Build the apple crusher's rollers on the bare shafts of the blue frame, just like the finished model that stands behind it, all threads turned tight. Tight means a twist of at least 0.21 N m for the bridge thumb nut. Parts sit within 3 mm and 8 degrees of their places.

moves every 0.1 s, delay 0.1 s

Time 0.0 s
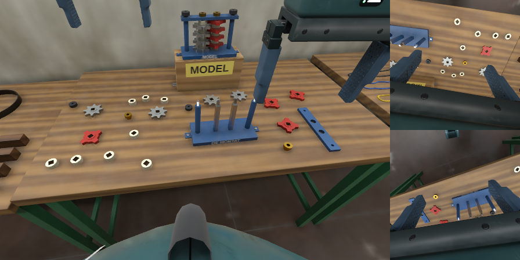C546 R537537301501600500400501499110e606494276 L466524337500600500400500500110e414484284

hold
B504498503
B516492510
B530484519
B541479525
B545477528
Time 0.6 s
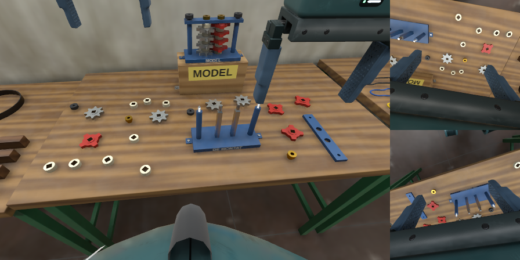C545 R537537301501600501400501499110e606494273 L466524337500600501400500500110e414484283

B543478527
B534482522
B521489513
hold
hold
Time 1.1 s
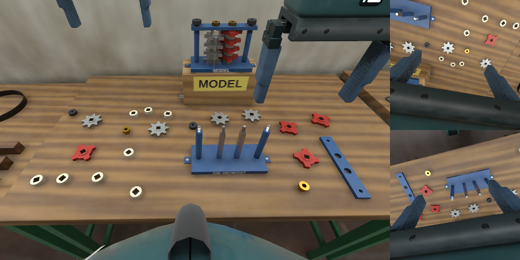C546 R537538301501600500400501499110e606494276 L466525337500600500400500500110e414483283

hold
hold
hold
hold
hold
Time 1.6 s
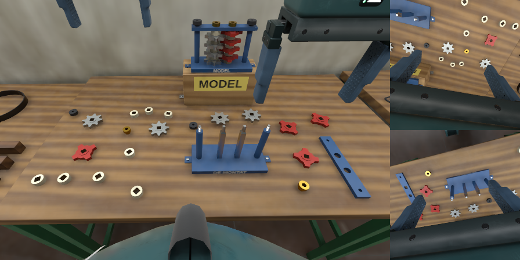C546 R537537301501600500400501499110e606494276 L466524337500600500400500500110e414484284

R501503503 L497505499
R502506508 L492511497500499500500
R504511514500501500500 L484521494499494500500
R506516519499504500500 L478529490497487500460
R508522527499509500500 L473538488494477499460e473511491
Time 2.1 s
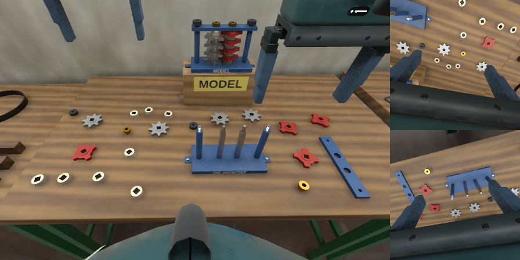C546 R539541306501600500400501500110e607496278 L461531335500600499400500494110e410485283

R509527534498514500460 L470542487492468498460e472512489
R511531538497519500500 L471540487492463496460e470518490
R511533540497523501500 L474536488492462495460e467525491
R512534541497527501500 L477534489492462494465e465531490
R512534541497530502500 L479533490493462494500e466533487
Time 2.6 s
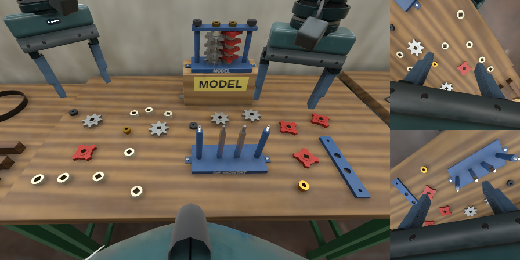C546 R545559327498600494408501538082e606504286 L445554328513598487428501431064e389498277

R511533540496532503500 L480531491495461493500e467534482
R510533540497532503500 L481530492496461492500e468534476
R509532539497532503500 L481529493497462491500e470536472
R509532540497533504500 L480529494498461491500
R510533541498533504500 L480530495499461491500e475537462
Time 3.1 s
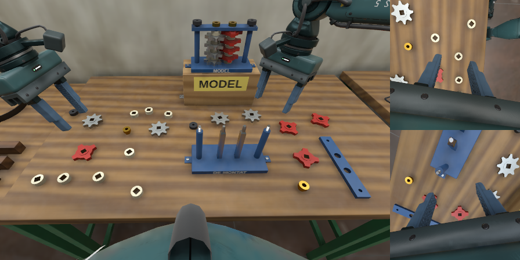C546 R550575346489599491440501580070e603511292 L435568324533594496485501401047e375513267

R510534541499532504500 L479531495501462491500e479540459
R510534542500530505500 L477532495502462492500
R510534542500527505500 L475534495504461492500
R509533540500523504500 L473538494505462493500
R508531537501519503500 L470540493505464493500
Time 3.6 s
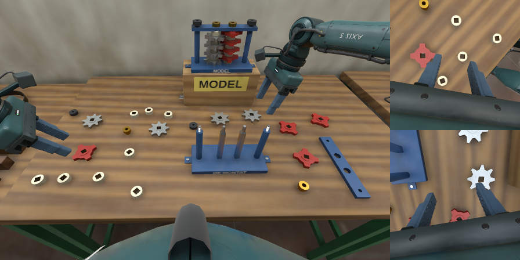C546 R556593368477597497491501600070e596523301 L423586322540587528555501417047e365533244

R506526529501514502500 L471538493505470495500
R505520522501509502500 L475534493504478497500e503509472
R503514515501504501500 L484525495502487499500
R502510508 L491516497501495500500
L496508499
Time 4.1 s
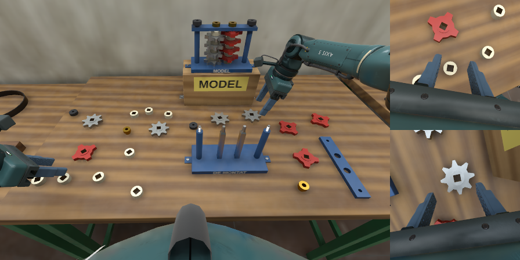C546 R560605381475597502509500600070e585536307 L410604319530582549585500447047e365543225

R500501501
hold
hold
L500502500
L501506500500499500500
L501512500500498500500
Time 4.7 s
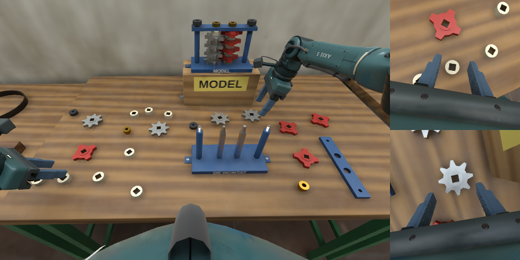C546 R560605381475597502509500600070e584536308 L410605319530582549585500447047e365542225

L500516501500498500500e498494508
L499518501e498492510
L500518500500499500500e498494510
L500513500
L500508500
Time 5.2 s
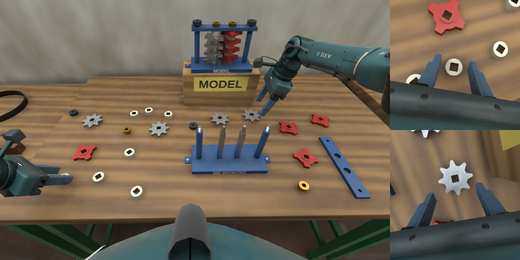C546 R560605381475597503509500600070e584536308 L410613320529582550586500449047e364540229

L499504500
L500502499500500500460
L500500500500500500460
L500499500500500500460
L500499500500500500466
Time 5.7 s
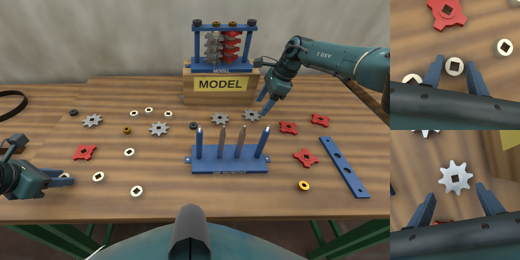C546 R560605381475597502509500600070e584536308 L410616319529582550586500449030e364540230

L500500500
hold
hold
hold
L502495500
L506488501
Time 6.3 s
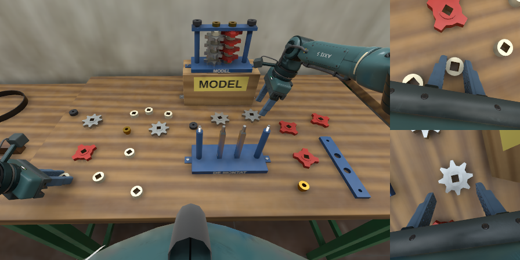C546 R560605381475597502509500600070e584536308 L410615319529582550586500449029e364540230

L516481503500499500500
L527476504500498500500
L540471506500497500500
L550468508500495500500
L555469509500494500500
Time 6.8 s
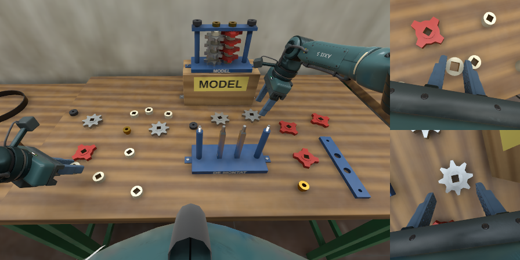C546 R560605381475597502509500600070e584536308 L424603321527582550588500452029e364539234

L557470509500493499500
L559472509501491499500e519483571
L560473509501490500500e528478577
L560475510500490500500e541477578
L560477510500490499500e551477572
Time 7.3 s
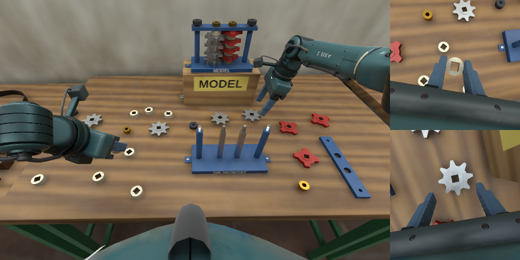C546 R560605381475597502509500600070e584536308 L459586326518582555595500468029e377528277

L561478509500490499500
L562479508500490500500
L563481508500491500500e573483546
L563483509500491500500e573484535
L564486509500492499500e573487525
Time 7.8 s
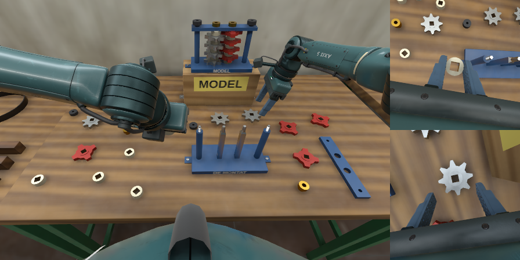C546 R560605381475597502509500600070e584536307 L489576330509582557599500484029e406520301

L564488508501493499500e572492517
L563491508501493500500
L561496508500494500500
L552503507500496499500
L541507506501498499500
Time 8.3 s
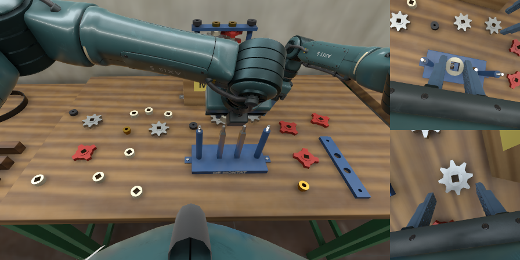C546 R559605381475597502509500600070e584536308 L523572334501582557600500498029e445517309

L525510504
L513510502
L504507501
L500503501500500500500
hold
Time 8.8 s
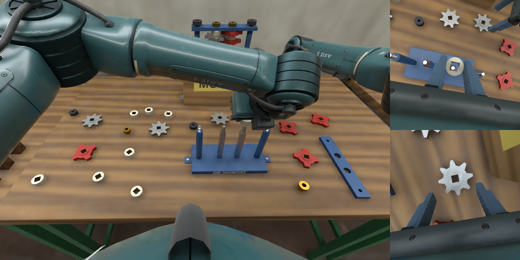C546 R560605381475597502509500600070e584536308 L533576335501582558600500500029e458520309

L500500500
L500501500
R500503501 L501506499
R500507502500501500500 L501512498
R500513502 L501515499
R500517501 L500515500
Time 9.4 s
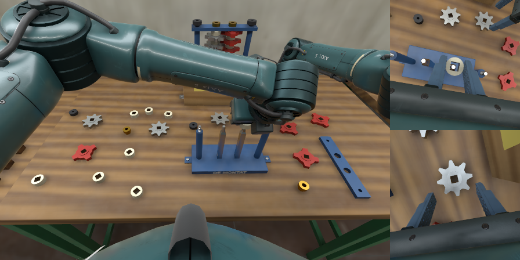C546 R560607382475597503510500600070e584537308 L533580334500582558600500500029e458522309

R500520500 L499515500
R500519500500501500500 L500516500
R500515500 L500522500
R500509500 L500530500
L500537500
